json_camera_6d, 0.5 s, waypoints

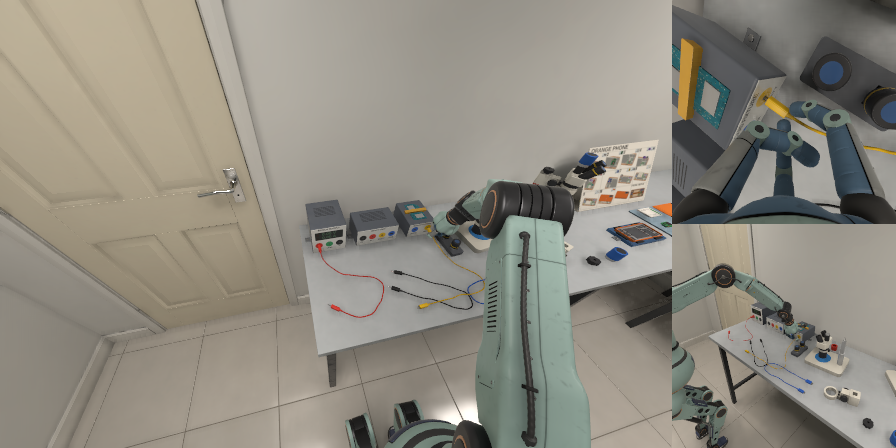R 406 32 940, -9 36 93, 19 92 -33, 23, tips 0 27 99, 14 8 147, -13 7 147. Base. Camera 1498, 0 -71 -70
{"arm": {"position": [0.406, 0.032, 0.940], "rotation": [0.977, -0.146, 0.153, 0.191, 0.923, -0.334], "gripper": 0.023, "thumb": [0.000, 0.027, 0.099], "index": [0.014, 0.008, 0.147], "middle": [-0.013, 0.007, 0.147]}, "base": [0.000, 0.000, 0.000]}

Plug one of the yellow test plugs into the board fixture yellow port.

{"arm": {"position": [0.406, 0.029, 0.924], "rotation": [0.977, -0.146, 0.154, 0.186, 0.939, -0.290], "gripper": 0.023, "thumb": [0.000, 0.028, 0.101], "index": [0.013, 0.008, 0.147], "middle": [-0.014, 0.007, 0.147]}, "base": [0.000, 0.000, 0.000]}
